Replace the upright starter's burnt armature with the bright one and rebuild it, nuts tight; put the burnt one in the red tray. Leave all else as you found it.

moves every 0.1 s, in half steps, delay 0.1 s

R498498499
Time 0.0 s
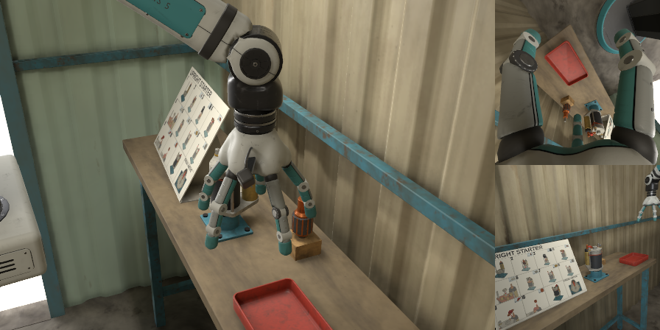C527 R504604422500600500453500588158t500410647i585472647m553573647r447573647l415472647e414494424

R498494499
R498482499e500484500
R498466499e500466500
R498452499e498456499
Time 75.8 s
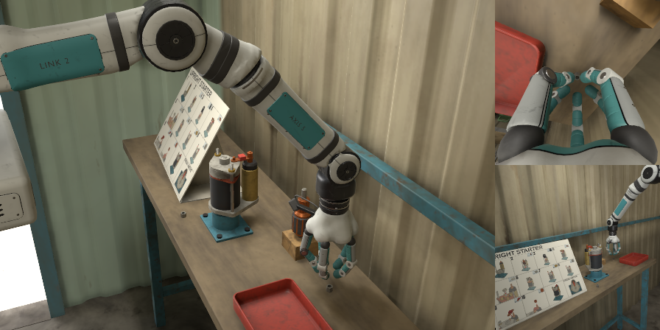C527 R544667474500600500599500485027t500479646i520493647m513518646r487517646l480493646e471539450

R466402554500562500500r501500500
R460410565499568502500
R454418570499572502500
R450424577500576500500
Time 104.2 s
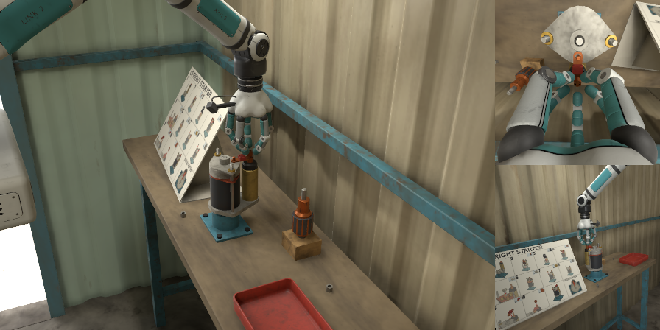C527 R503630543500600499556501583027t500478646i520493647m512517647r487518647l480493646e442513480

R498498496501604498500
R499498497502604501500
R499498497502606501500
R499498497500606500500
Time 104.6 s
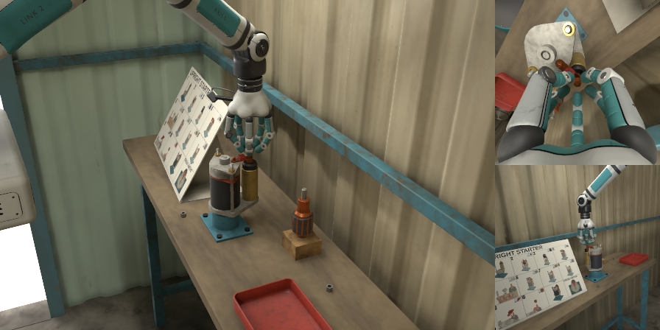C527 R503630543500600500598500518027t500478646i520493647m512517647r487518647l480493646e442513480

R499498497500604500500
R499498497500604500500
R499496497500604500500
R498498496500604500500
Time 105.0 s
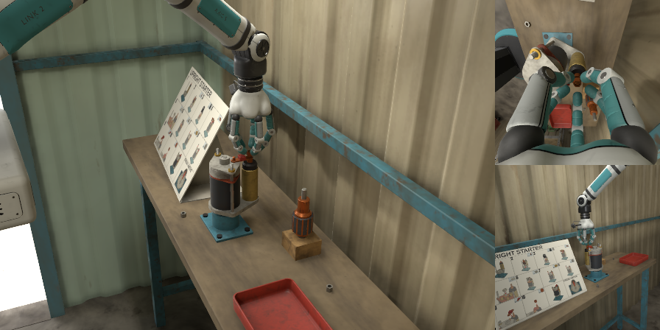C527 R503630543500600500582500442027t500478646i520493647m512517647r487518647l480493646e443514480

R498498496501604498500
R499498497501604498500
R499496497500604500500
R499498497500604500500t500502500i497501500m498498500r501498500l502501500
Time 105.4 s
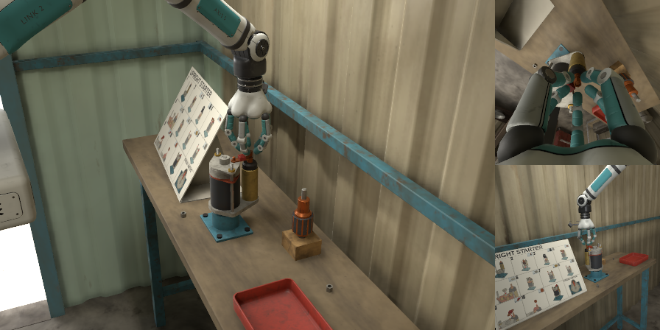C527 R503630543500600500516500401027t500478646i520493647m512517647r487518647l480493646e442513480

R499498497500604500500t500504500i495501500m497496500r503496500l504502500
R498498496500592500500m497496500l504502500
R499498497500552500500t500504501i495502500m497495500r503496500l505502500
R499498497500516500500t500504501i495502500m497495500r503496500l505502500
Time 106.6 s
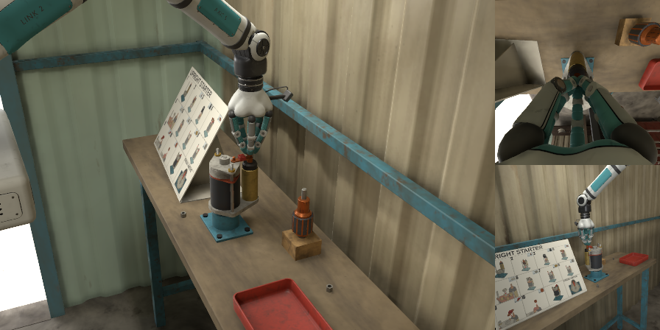C527 R503630543500600500446500416006t500490649i510497651m506509650r494509651l490497651e443513480

R498516496500444500500m493491495l506502493
R498514496500408500500t500506496i491503493m493491494l507502494
R499514497500396500500t500507496i489502493m492490493r507493494l509503494
R497512498500394500500
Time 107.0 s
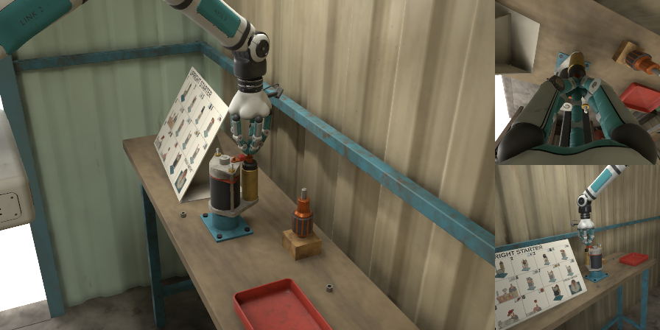C527 R503630542500600500491500400003t500491647i509499648m505507649r493507648l490497647e443514481

R497512498500394500500
R498512496499394502500i490502494r507492494
R498512496499394502500
R496512495500394500500
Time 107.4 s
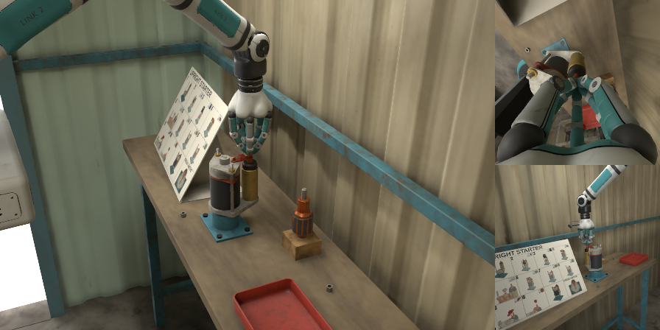C527 R504630543500600499565499424003t500491647i509498648m504508649r493508648l490497647e443514481

R496512495500394500500
R496512495499394502500
R496512495499394502500
R497512493500394500500
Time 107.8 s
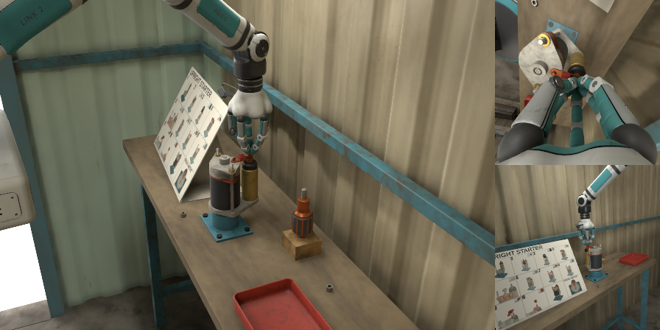C527 R503630543500600500600500493003t500491647i509498648m504508649r493508648l490497647e443514481

R497512493500394500500
R499512494499394502500
R499512494499394502500
R499512494500394500500
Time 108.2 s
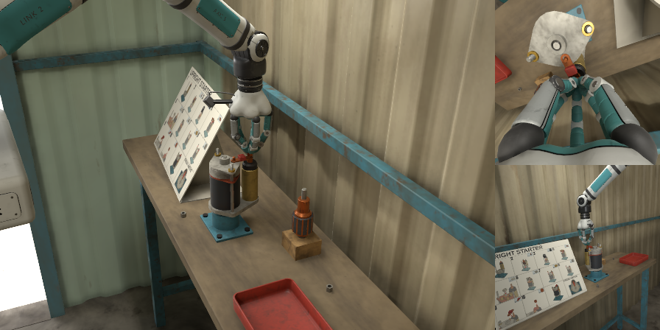C527 R503630543500600500575500566003t500491647i510498648m504508649r493508648l490497647e443514481

R497512493500394500500
R499512494500394500500
R499512494500394500500
R499512494498394499500
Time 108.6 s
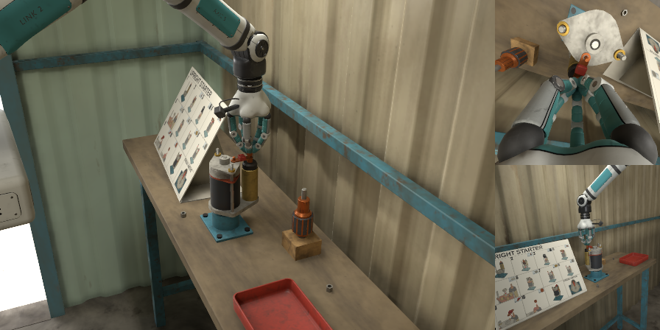C527 R503630543500600501505499600003t500491646i510498648m504508649r493508648l490497647e443514481

R500512496498394499500
R500512496500394500500
R501512494500394500500
R500512496500394500500
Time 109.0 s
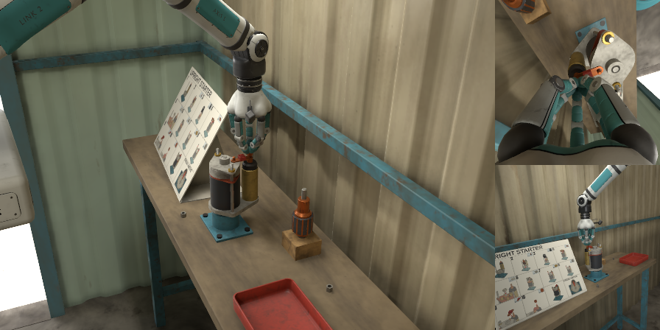C527 R503630543500600500433500574003t500491646i510498648m504508649r493508648l490497647e443514481

R500512496500394500500
R502512497500394500500
R502512497500394500500r507492494l509502495
R501512498500394500500t500501499i495500496m497494496r504496496l505501497
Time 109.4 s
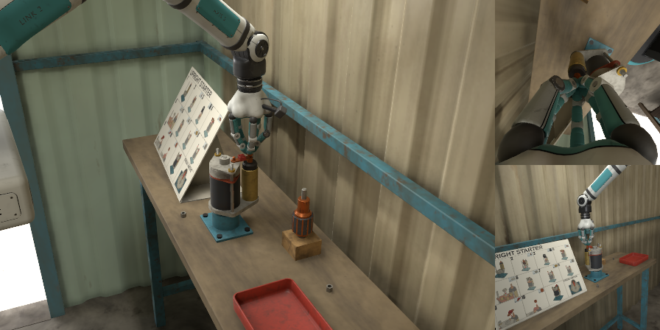C527 R503630543500600500400500504003t500492646i510498648m504508649r493508648l490497647e443514480

R501512498500398500500t500493500i504497498m504502498r499503498l496498499
R501504498500432500500t500487501i510495499m508508498r495508499l490496500
R499496497500478500500t500487501i510495500m510509498r493508500l490496500
R499492497500534500500t500491501i508497501m509509499
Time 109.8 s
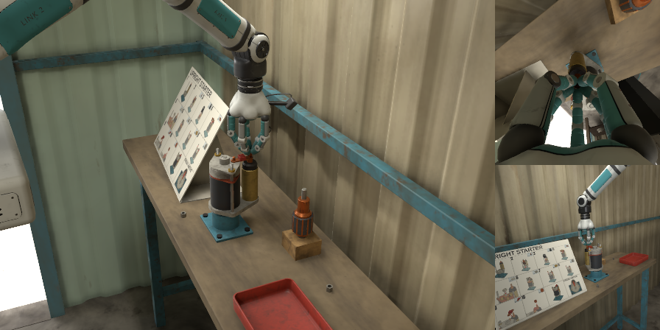C527 R503631543500600500415500447016t500483646i515495646m508512647r491513646l485495646e443514481

R499492494501580498500t500497500m504505500
R498496496501600498500m501501501
R498498496500604500500t500501500
R498498496500604500500m499499500
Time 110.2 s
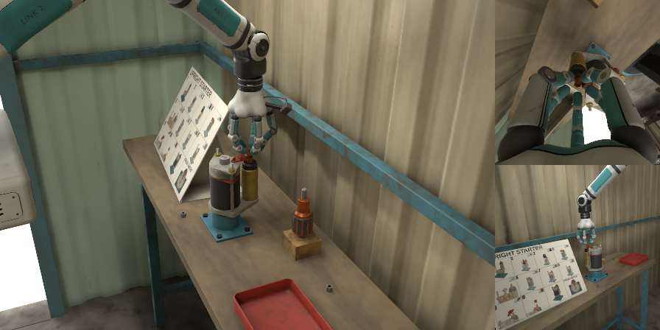C527 R503630543500600500400500504028t500478647i521493647m514518647r488517647l480493647e442513480

R499498497500604500500
R499498497500602500500
R499498497500602500500
R499498497501604498500
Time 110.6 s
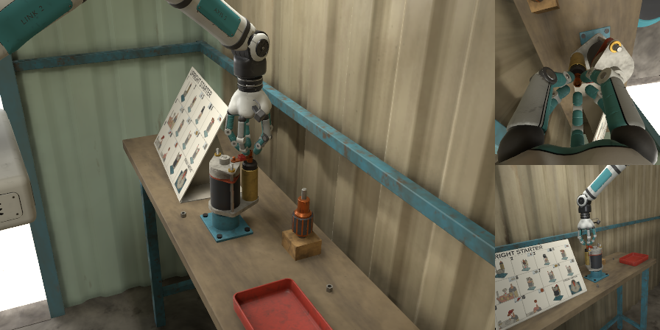C527 R503630543500600500432500573027t500478647i521493647m513518646r488517647l479493647e442513480

R499498497501604498500t500502500i498501500m499499500r501499500l501500500
R498498496502604501500t500505500i495502500m497496500r503496500l505501500
R498498496502598501500t500505500
R499498497500564500500t500506500i494502500m497496500r503495500l505502500
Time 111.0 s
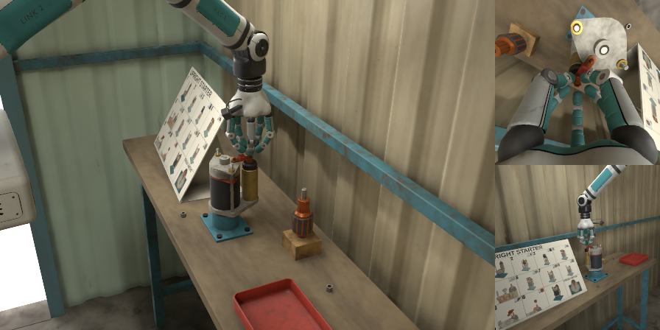C527 R503630543500600500504500600022t500482647i518494647m511516647r489516647l481494647e442513480

R499498497500524500500t500506500i494502500m497496500r503495500l505502500
Rt500506500i494502500m497496500r503495500l505502500
Rt500506500i494502500m497496500r504495500l505502500
Rt500506499i494502499m497495499r504495499l506502499
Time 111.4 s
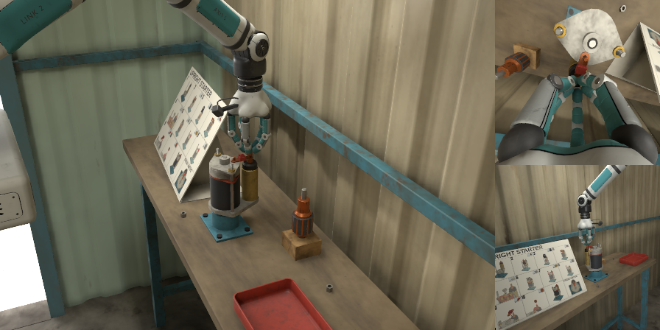C527 R503630543500600500523500597010t500488647i512496647m508511647r492510647l487496647e442513480

Rt500506499i492502501m497495499r504494500l506502499
Rt500506499i492502501m496495499r505493501l507502500
R499506497i497500498m496494500l508502501
R499516497500496500500m495493501r503496498l509503500
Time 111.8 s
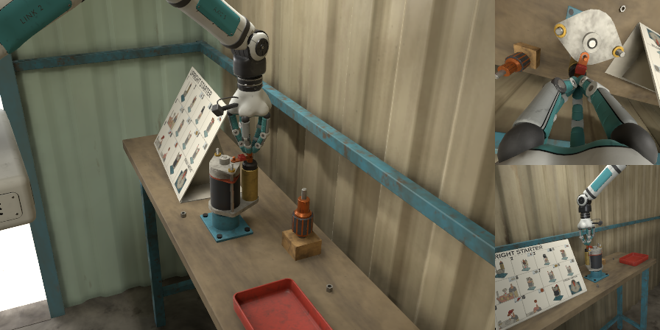C527 R503629543500600500523500597005t500491649i511498652m507510648r494508651l489497650e442513480

R499516494500462500500t500509495i486504493m493490495r508489493l512504493
R498516496499424502500t500509494i483504493m493490491r509488491l514504489
R498516496499404502500
R499516494500400500500m494493492l509503493
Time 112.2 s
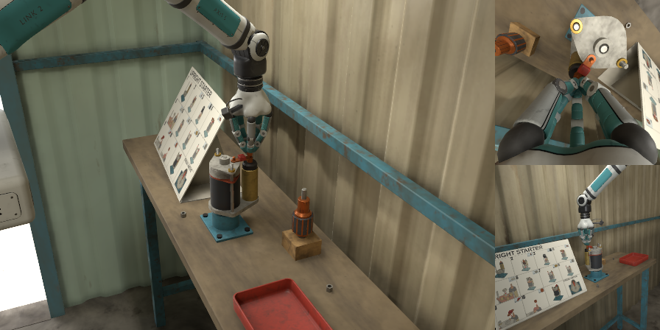C527 R503630543500600500486500599001t500493647i510500651m506507648r494506650l493498648e443514480

R500516493500400500500t500508496r509490493l509503494
R499514494498400499500
R500514496498400499500
R500516496500398500500t500506497i488501495m497493496r508490494l509502495
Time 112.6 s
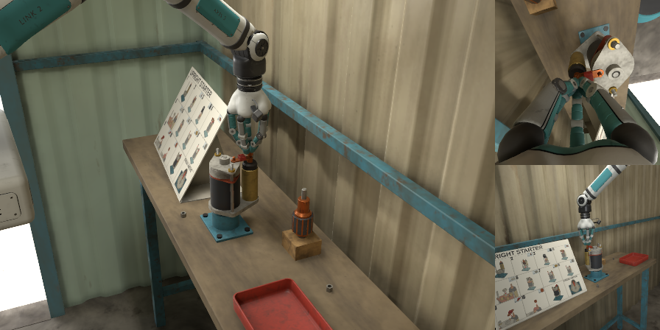C527 R503630543500600500422500563002t500493647i510500651m504509647r493508651l491498648e443514481

R500516496500398500500t500502499i495501498m499497499r503496498l504501498
R500514496500404500500t500499500i500500499m501500500r500500499l501500500
R499508497500438500500i501499498m501500500r500500498l500499500
R499500497500476500500t500498500m501500499r500499497l500499499
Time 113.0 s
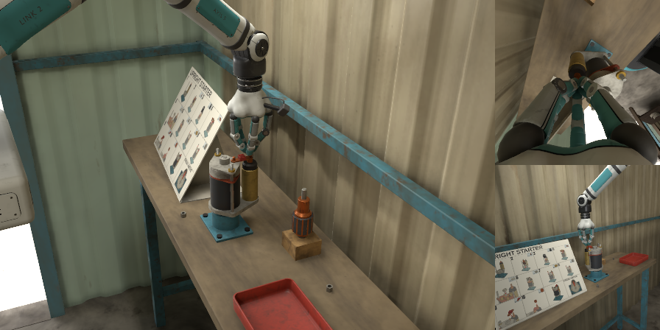C527 R503630543500600500400500497005t500493647i512500651m504510648r491511652l489499649e443514480

R499498497t500497500i500499497r500499497l500498499
Rt500496500i501499498m502502499r499500498l499498499
Rt500492500i504497498m504504500r498502498l496497499
Rt500491500i505496498m506506500r498504498l494497499
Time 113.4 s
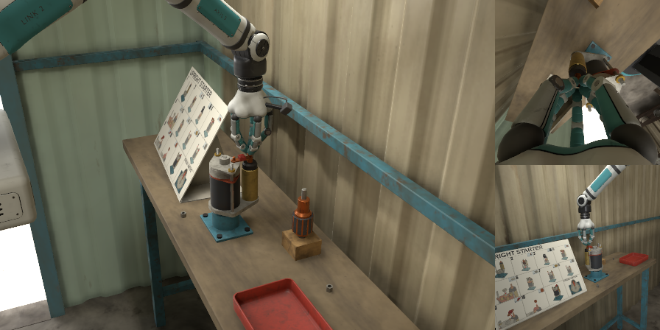C527 R503630543500600500400500492009t500489647i514499649m505511646r490512649l488497648e442513480

Rt500491500i507495499m508508501r497506498l492497499
Rt500493500m506506500r497505499
Rt500496500i503498500m503503500l496498500
R499496497m501500500r499501500
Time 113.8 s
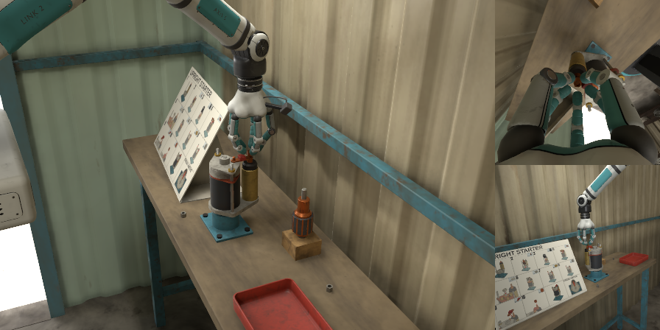C527 R503630543500600500400500492027t500479647i520494647m513518647r488517647l481494647e442513480

R499486497m500499500
R499478497
R498482496
hold
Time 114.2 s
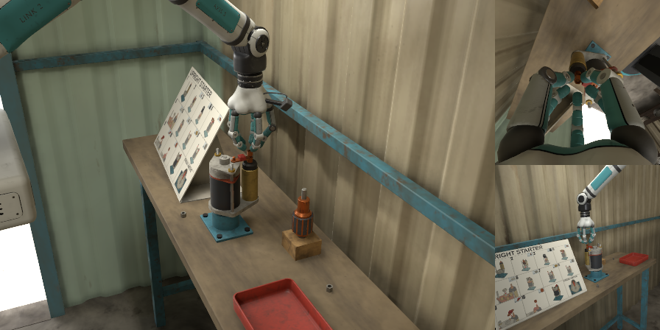C527 R503627543500600500400500492028t500478647i520494647m513518646r487517647l480493647e442512480

hold
hold
Rt500497501i505498501m502503501r498503501l495498502
Rt500481506i519494505m511516506r489516505l475492506
Rt500457506i553483504m526536506r474536506l440480501
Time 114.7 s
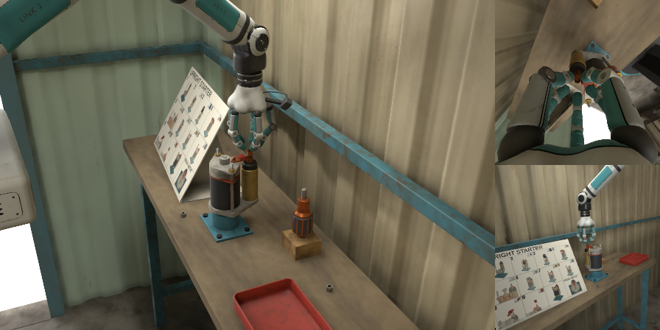C527 R503627543500600500400500492031t500476647i523493648m514519647r486519647l477492648e442512480

Rt500445500i581473486m534547500r466547500l424475488
Rt500451494i567478482m529541494r470541494l432478477
Ri540487481r482525493
Ri515495489
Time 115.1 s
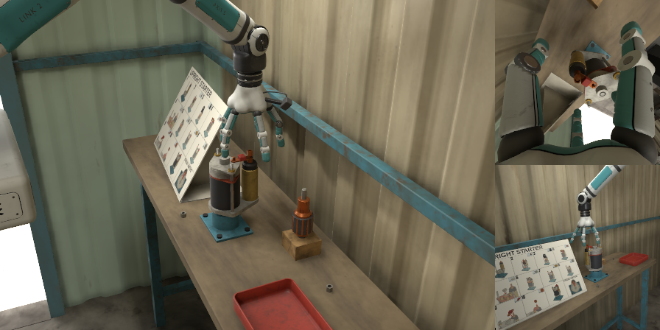C527 R503627543500600500400500492148t500417649i599468640m548566649r452566650l398467638e442512480

Ri508497493l495499496
Ri507498494l496499497
Rm501500500
R499490497500504500500t500507500m498496500r502497500
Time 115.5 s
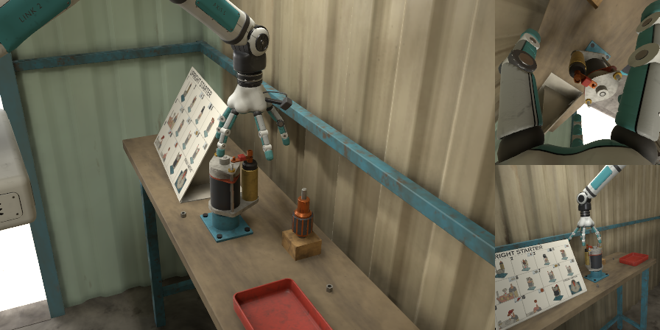C527 R503627543500600500400500492158t500410647i611464631m552573646r447573647l388464630e442512480

R499478497500512500500t500511500m496493500r504494500
R499464497500524500500t500512500m494492500r506492500
R500452496500536500500t500509500m494492500r506492500
R500444496500544500500t500507500m494492500r506492500
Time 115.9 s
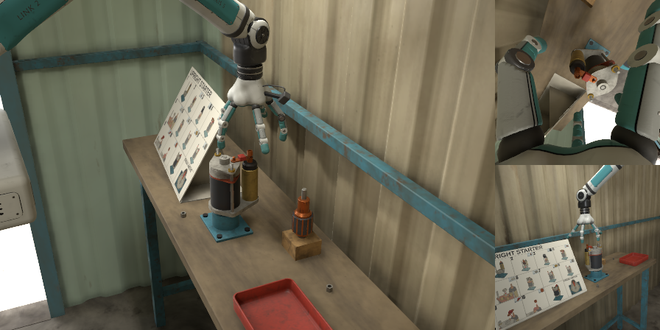C527 R503622543500600500400500506144t500422647i613464629m547565647r453565647l388464630e441510479

R498440496502552501500t500505500m494491500r506492500
R498442496500556500500t500505500m493491500r506492500
R499444497500556500500t500505500m493491500r506492500
R498446499500556500500t500506500m493491500r506492500
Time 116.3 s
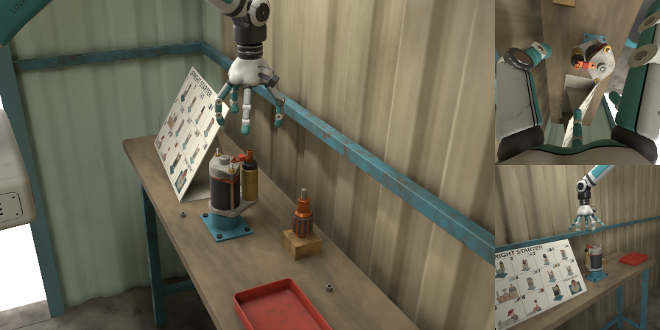C527 R503609542500600500410500544122t500429647i613464629m540555647r460556647l388464630e438504476

R499448497500554500500t500507500m493490500r506491500
R499452497500548500500t500508500m493490500r506491500
R499460497500542500500t500508500m493490500r506491500
R499472497500532500500t500508500m493490500r507491500
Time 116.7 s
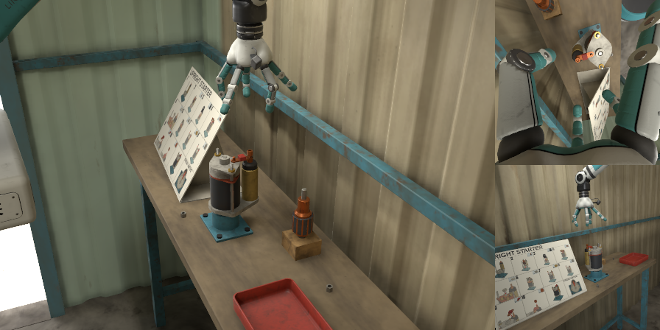C527 R503599543500600500434500575099t500438647i613464629m531543647r467546647l388464630e436500474

R499486497500522500500t500508500m493490500r507491500
R498502496500522500500t500508500m493490500r507490500
R498518496500526500500t500509500m493491500r507490500
R499532497500534500500t500510500m493491500r507490500
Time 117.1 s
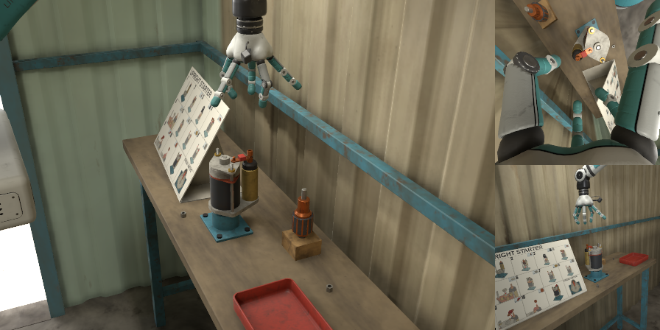C527 R503597543501600500451500587074t500448647i613464629m523532647r475535647l388464630e436499474

R500546496502544501500t500511500m493490500r507490500
R500556496502546501500t500511500m493490500r507490500
R498564496500542500500t500511499m497495499r507490499
R498566496500530500500t500511499m497495499r504494499
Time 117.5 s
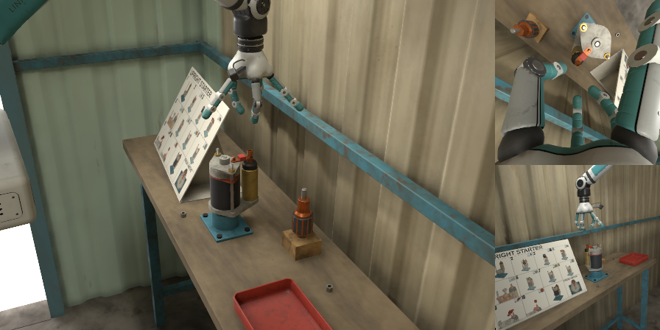C527 R503609543500600500480500598047t500461647i613464629m515521647r483523647l388464630e438503475

R499568497500514500500t500511500m498497500r504495500
R499562497t500512500m498497500r502497500
R499552497501500498500t500501499m499499499r502498499
R498540496t500504498i498500501m496495498r504495497l501500500
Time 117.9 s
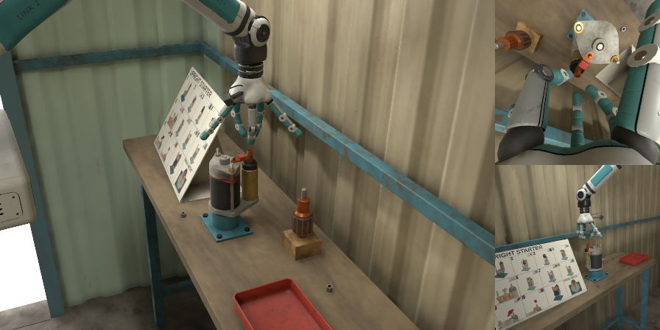C527 R503623543500600499491500600030t500475647i613464629m513518647r487518647l388464630e441509479

R498532496t500502500i500499500m499500500r501500500l499500499
R499524497t500503501i501500499
R499520497t500502501m501502501l497499497
R499514497t500504501m499498501r501498501
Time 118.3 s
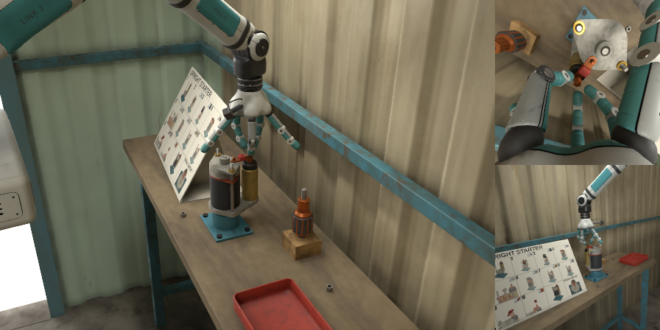C527 R503630543500600500491500600027t500477646i613463629m512517646r488516646l390464632e442513480

Rt500505500m498497500r503496500
R498500496t500505500m498496500r503495500
Rt500506500m497496500r503495500
R499498497t500505500m497496500r503495500
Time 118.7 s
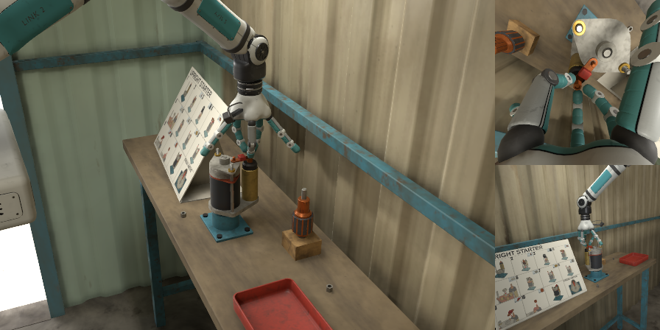C527 R503632543500600500490500600018t500482647i613464629m510514647r491513647l390464632e443514481

Rt500505500m497496500r504495500
Rt500506500m497495500r504495499
Rt500500499m497495500r501499499
Rt500505497i499500501m498497498r503495497
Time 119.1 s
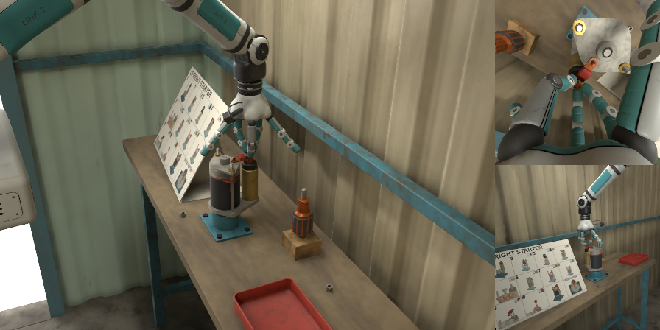C527 R503632543500600500490500600011t500486648i613464629m508510648r493510648l390464632e443514481

Rt500509494i495501504m495494495r506492494l501500500
Rt500511494i494502505m495494494r507491494l504501503
R498492496t500509495i494502505m496495496r506492495l506502505
R498482496i494502505l504501503
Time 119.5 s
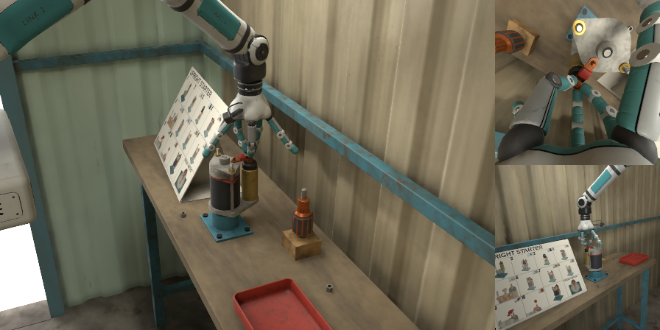C527 R503632543500600500490500600009t500487647i608465633m507509647r493510648l395466636e443514481

R501474494500502500500t500508496i494502505r505492495l502501502
R505468489500504500500i494502505l501500501
R517466468500508500500i494502504
R535468439500516500500i494502504l501500500
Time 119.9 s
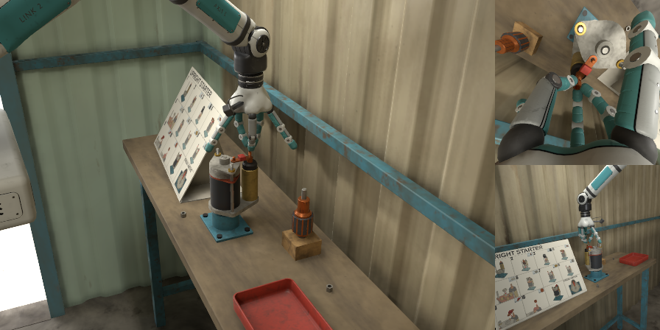C527 R504627541500600500493500600009t500486647i602467638m507509647r493510648l399467639e442512479

R553476415500524500500
R559492400500528500500i494502503m495496496
R561508397500532500500
R560522399500536500500
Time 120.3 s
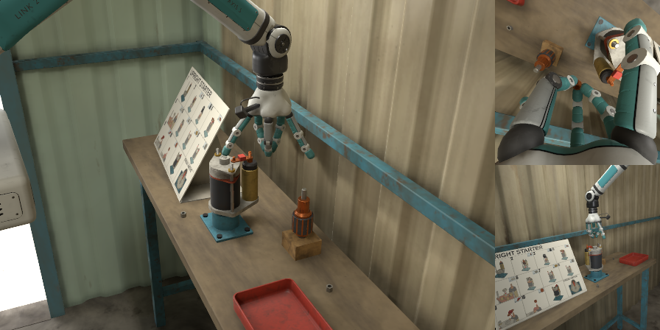C527 R516624523500600500511500599009t500486647i595469642m507510646r493510648l404469643e446507471

R560534403500538500500i495501502m496496497l496499497
R556548405500540500500
R552560412500540500500
R548572419498538499500
